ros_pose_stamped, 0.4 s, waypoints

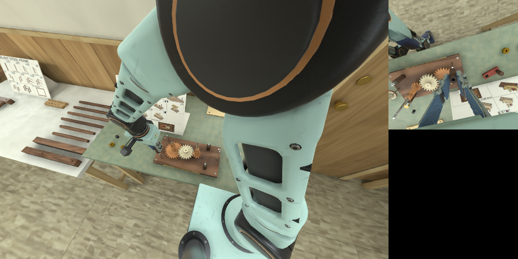R 204 399 155, 14 1 -99, -4 100 0, 21. Base. Camera -11 154 692, 55 16 -82, 27 -96 0
pose: {position: {x: 0.2042, y: 0.3991, z: 0.1548}, orientation: {x: -0.020, y: 0.997, z: 0.004, w: 0.071}}
gripper: {position: 0.0210}
base: {forward: 0.0000, left: 0.0000, turn_left: 0.000}

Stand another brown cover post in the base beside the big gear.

pose: {position: {x: 0.2034, y: 0.3988, z: 0.1197}, orientation: {x: -0.020, y: 0.997, z: 0.004, w: 0.071}}
gripper: {position: 0.0008}
base: {forward: 0.0000, left: 0.0001, turn_left: 0.000}
